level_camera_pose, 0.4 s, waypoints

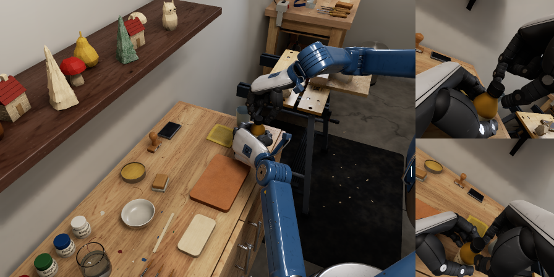R 192 688 905, -3 100 -1, -87 -2 49, 12, tips 21 45 175, 21 94 177, 9 63 89, -14 59 80, -31 59 72. L 190 755 909, 41 35 84, 88 8 -46, 39, tips 23 -37 176, 30 -95 177, 6 -99 176, -18 -99 172, -39 -99 155. Camera 835, 0 66 75, 100 0 0
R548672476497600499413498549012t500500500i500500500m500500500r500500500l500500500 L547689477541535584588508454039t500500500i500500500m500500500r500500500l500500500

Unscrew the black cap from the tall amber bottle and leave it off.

R547671476497600499413498549020t500493501i500502500m500500511r500498511l501498509 L547689477541535584588508454024t502454482i499523493m501514495r501508498
